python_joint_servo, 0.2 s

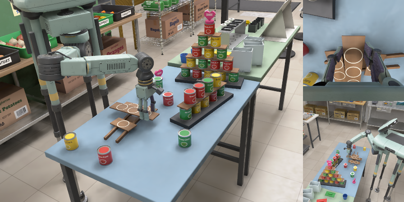R joints 39 102 -93 123 -82 81 59, 602 152 57, 1 0 -100, 40 -92 0, 57. Torso joints 606. Base. Camera 1638 -418 769, -76 43 -48, 53 84 -8
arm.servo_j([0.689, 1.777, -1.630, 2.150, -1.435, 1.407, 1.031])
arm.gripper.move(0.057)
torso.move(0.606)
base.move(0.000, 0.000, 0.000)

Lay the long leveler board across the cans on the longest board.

arm.servo_j([0.626, 1.819, -1.559, 2.100, -1.353, 1.462, 0.980])
arm.gripper.move(0.048)
